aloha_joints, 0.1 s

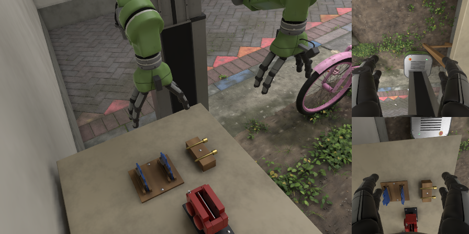R joints 7 -41 82 77 106 164 8, 393 -237 127, 0 0 -100, 0 100 0, 126, tips 18 -74 147, 18 74 147, -18 74 147, -18 -74 147. L joints -11 -33 90 56 120 148 -140, 440 130 127, 0 0 -100, 0 -100 0, 126, tips 18 74 147, 18 -74 147, -18 -74 147, -18 74 147. Torso joints 772. Base. Camera 953 -360 613, -71 21 -67, 38 92 -11
[-0.185, -0.571, 1.563, 0.975, 2.091, 2.584, -2.436, 1.00, 0.018, 0.074, 0.147, 0.018, -0.074, 0.147, -0.018, -0.074, 0.147, -0.018, 0.074, 0.147, 0.127, -0.711, 1.432, 1.338, 1.847, 2.860, 0.144, 1.00, 0.018, -0.074, 0.147, 0.018, 0.074, 0.147, -0.018, 0.074, 0.147, -0.018, -0.074, 0.147, 0.772, 0.000, 0.000, 0.000]

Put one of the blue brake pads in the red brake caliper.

[-0.185, -0.565, 1.560, 0.970, 2.092, 2.583, -2.436, 1.00, 0.018, 0.074, 0.147, 0.018, -0.074, 0.147, -0.018, -0.074, 0.147, -0.018, 0.074, 0.147, 0.126, -0.687, 1.437, 1.301, 1.870, 2.835, 0.081, 0.89, 0.018, -0.062, 0.147, 0.018, 0.063, 0.147, -0.018, 0.063, 0.147, -0.018, -0.063, 0.147, 0.772, 0.000, 0.000, 0.000]
